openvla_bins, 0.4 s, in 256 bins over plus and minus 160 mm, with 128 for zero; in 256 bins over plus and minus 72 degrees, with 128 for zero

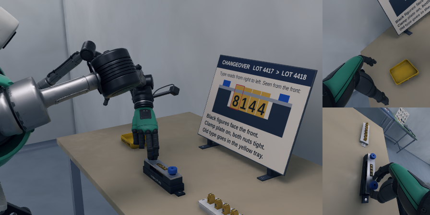R -28 137 1162, 4 96 27, 10 27 -96, 30, tips 15 24 125, 24 69 126, 6 69 125, -10 40 66, -21 39 60. L -155 -27 1444, 3 96 27, -87 16 -46, 96, tips 15 12 123, 23 -106 124, 6 -106 125, -10 -40 66, -21 -39 60. Base. Camera 511, -4 -96 -27

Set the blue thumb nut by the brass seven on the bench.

127 128 129 128 124 127 51 128 133 128 128 123 128 128 123 129 128 128 128 128 128 128 128 128 128 128 128 128 255 128 128 128 128 128 128 128 128 128 128 128 128 128 128 128 128 128 128
